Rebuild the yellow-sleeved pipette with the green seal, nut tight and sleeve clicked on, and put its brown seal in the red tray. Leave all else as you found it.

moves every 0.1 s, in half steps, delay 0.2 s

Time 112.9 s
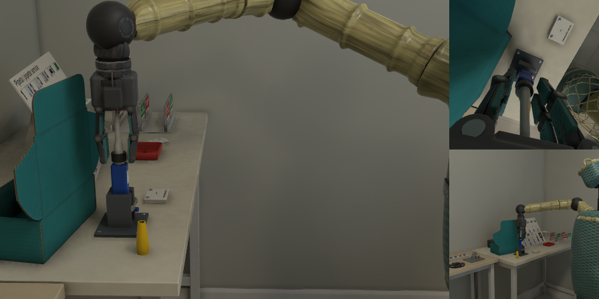C518 R450580498500600500598500521038e534511584

R503500497501394498500
R503500497501394498500
R500500497500394500500
R500500500500396500500
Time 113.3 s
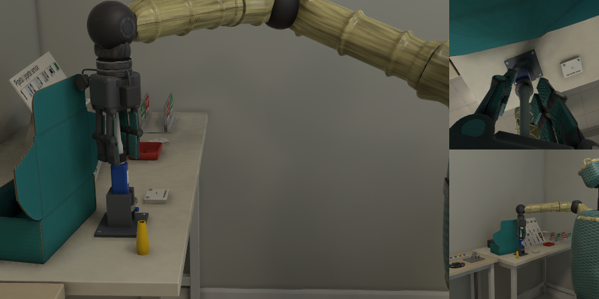C518 R451580497500600500554499584038e533517586

R500500500501396498500e493528505
R501500498501398498500
R500500497500410500500
R500500500500430500500
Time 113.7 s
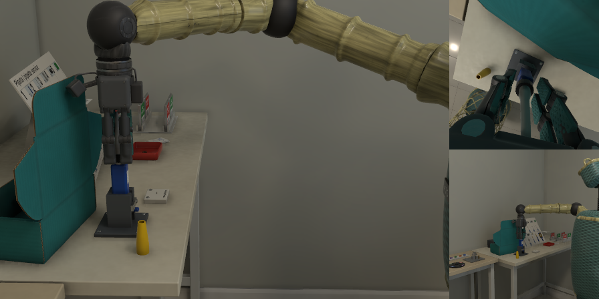C518 R451580497500600500479500598039e532522587

R500498500500456500500
hold
hold
R501500498500500500462
